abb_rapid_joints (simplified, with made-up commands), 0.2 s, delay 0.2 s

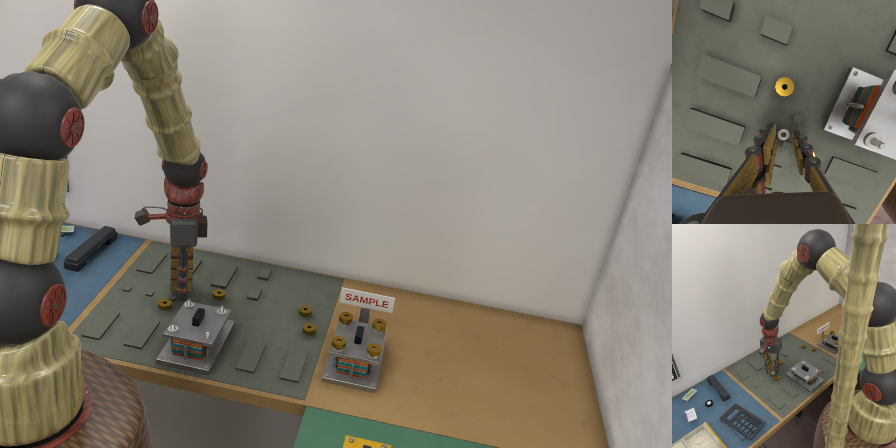R joints -18 19 36 95 0 31 63, 533 162 28, -1 0 -100, -71 -70 1, 25. Torso joints 206. Base. Camera -430 -691 883, 78 41 -47, 52 -85 12
MoveAbsJ [-17.8,18.8,35.7,94.7,-0.2,30.9,63.5], v10, fine, tool0;
g_MoveTo 24.8;
Set_torso [205.7];
Set_base [0.0,0.0,0.0];

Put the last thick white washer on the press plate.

MoveAbsJ [-17.8,19.5,36.1,94.4,-0.2,30.0,63.5], v20, fine, tool0;
